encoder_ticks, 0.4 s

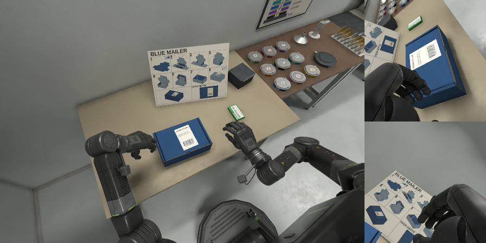R joints 44 26 -68 135 -39 -93 64, 462 -68 191, 78 -4 -62, 62 -2 78, 16, tips 15 31 124, 21 62 125, 4 62 126, -12 63 122, -27 65 109. L joints 73 34 -34 64 87 -103 -65, 569 263 174, 0 1 -100, -5 100 1, 40, tips 15 -20 125, 21 -75 125, 4 -75 125, -12 -75 122, -28 -77 109. Torso joints 230. Base. Camera 265 290 885, 42 -28 -86, -54 -84 1
2544,2348,1272,3590,1605,985,2778,16,15,31,124,21,62,125,4,62,126,-12,63,122,-27,65,109,2874,2439,1667,2772,3032,875,1314,40,15,-20,125,21,-75,125,4,-75,125,-12,-75,122,-28,-77,109,230,0,0,2048

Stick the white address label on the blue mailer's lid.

2557,2398,1314,3626,1687,1008,2770,17,15,31,124,21,62,125,4,62,125,-13,62,122,-27,65,109,2883,2451,1674,2743,3035,871,1296,40,15,-19,124,21,-75,125,4,-75,126,-12,-75,121,-27,-77,109,229,0,0,2048
